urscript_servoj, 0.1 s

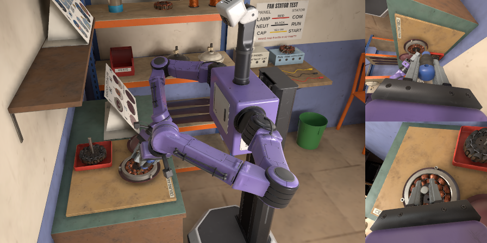R joints 92 35 70 121 18 70 63, 501 -16 99, 62 27 -73, 40 -92 -1, 19. L joints 110 81 87 118 92 84 108, 465 237 287, 25 -53 -81, 97 14 21, 33. Torso joints 736. Base. Camera 510 1072 988, -17 -82 -55, -98 21 -1
servoj([1.6126, 0.6144, 1.2263, 2.1117, 0.3127, 1.2193, 1.1023]) # right
rq_move(203) # right
servoj([1.9276, 1.4112, 1.5104, 2.0677, 1.6122, 1.4660, 1.8911]) # left
rq_move(165) # left
set_torso([0.736])
set_base([0.000, 0.000, 0.0000])

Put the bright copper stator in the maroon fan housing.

servoj([1.6199, 0.6151, 1.2287, 2.1191, 0.3165, 1.2264, 1.1009]) # right
rq_move(255) # right
servoj([1.9291, 1.4137, 1.5120, 2.0699, 1.6130, 1.4673, 1.8913]) # left
rq_move(255) # left
set_base([0.000, 0.000, -0.0003])
